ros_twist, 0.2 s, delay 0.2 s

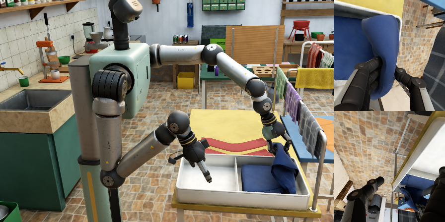R 422 -283 214, 42 2 -91, -33 94 -13, 106, tips 0 -21 144, 23 103 128, 0 103 129, -23 104 128. L 728 -3 175, 42 0 -91, 91 1 42, 5, tips 0 12 145, 23 -9 146, 0 -11 148, -23 -9 146. Base. Camera 471 -1271 869, -17 91 -37, 98 17 -4

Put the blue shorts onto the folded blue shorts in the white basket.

right_twist: {linear: {x: 0.000, y: 0.000, z: 0.000}, angular: {x: 0.00, y: 0.00, z: 0.00}}
right_gripper: {position: 0.106}
right_thumb: {thumb_x: 0.000, thumb_y: 0.000, thumb_z: 0.000}
right_index: {index_x: 0.000, index_y: 0.000, index_z: 0.000}
right_middle: {middle_x: 0.000, middle_y: 0.000, middle_z: 0.000}
right_ring: {ring_x: 0.000, ring_y: 0.000, ring_z: 0.000}
left_twist: {linear: {x: -0.036, y: -0.005, z: -0.029}, angular: {x: -0.02, y: -0.21, z: 0.00}}
left_gripper: {position: 0.000}
left_thumb: {thumb_x: 0.000, thumb_y: 0.000, thumb_z: 0.000}
left_index: {index_x: 0.000, index_y: 0.000, index_z: 0.000}
left_middle: {middle_x: 0.000, middle_y: 0.000, middle_z: 0.000}
left_ring: {ring_x: 0.000, ring_y: 0.000, ring_z: 0.000}
cmd_vel: {linear: {x: 0.000, y: 0.000}, angular: {z: 0.00}}
